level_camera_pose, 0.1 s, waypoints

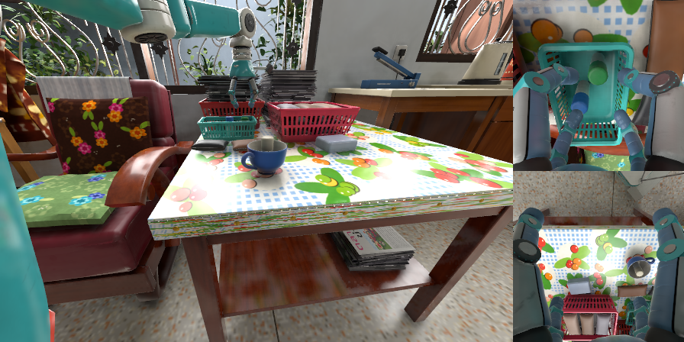R 202 -150 178, 0 100 0, -79 0 61, 126, tips 0 -73 123, 72 0 123, 0 72 123, -72 0 123. L -45 56 635, 0 100 0, 78 0 -62, 56, tips 0 35 123, 35 0 123, 0 -34 123, -35 0 123. Camera 178, 0 45 90, 100 0 0
R551462295500600500421500561126t500500500i500500500m500500500r500500500 L489514409500600500578500438056t500500500i500500500m500500500r500500500

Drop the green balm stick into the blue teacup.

R550463294500600500421500561126 L489514409500600500578500438055
